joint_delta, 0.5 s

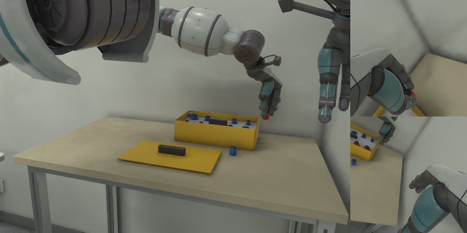R joints 39 147 -41 141 46 -4 83, 444 -465 236, 0 0 -100, 100 0 0, 119, tips 21 -14 152, 30 130 154, 6 130 155. L joints 127 5 -108 81 62 -61 78, 816 -229 126, 1 0 -100, -98 19 -1, 14, tips 21 -38 153, 30 -72 154, 6 -73 154. Torso joints 407. Base. Camera -178 -529 351, 79 56 -25, 58 -81 2

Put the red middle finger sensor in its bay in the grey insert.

R500500501500500499500500 L518629500638532615309486t502485495i500509497m500506498 B500500500
